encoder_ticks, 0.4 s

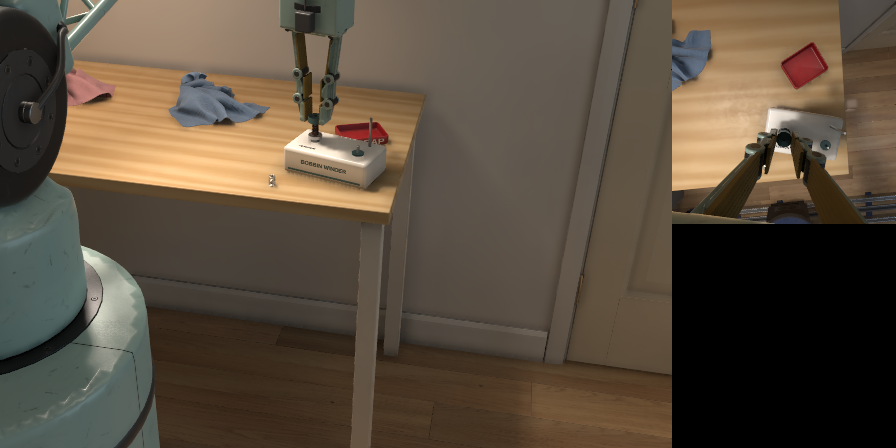R joints 4 71 55 0 54 -169, 1066 -70 122, 1 0 -100, -25 -97 0, 27. Torso joints 261. Camera -498 -382 768, 86 15 -49, 18 -98 3
2092,2856,2671,2047,2662,121,27,261

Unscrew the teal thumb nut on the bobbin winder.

2092,2856,2670,2049,2664,238,39,261
